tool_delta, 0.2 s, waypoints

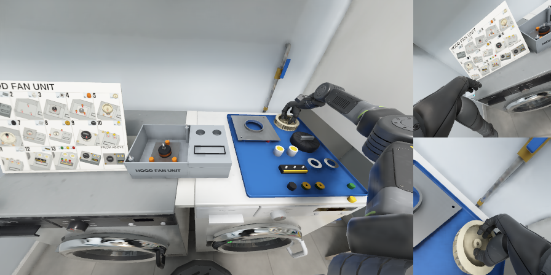R 454 407 616, -1 100 0, -17 0 99, 30, tips 15 24 124, 24 69 126, 6 69 125, -10 40 66, -22 39 59. L -489 240 24, 0 100 0, 25 0 -97, 96, tips 15 12 123, 21 -106 124, 4 -106 125, -13 -107 122, -28 -104 102. Base. Head -20 35. Camera 444, 3 67 74, 100 -5 0

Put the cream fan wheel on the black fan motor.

R500499511500500500496t500503500i500496500m500498500r500500500l500500500 L500500500500500500500 B500500500
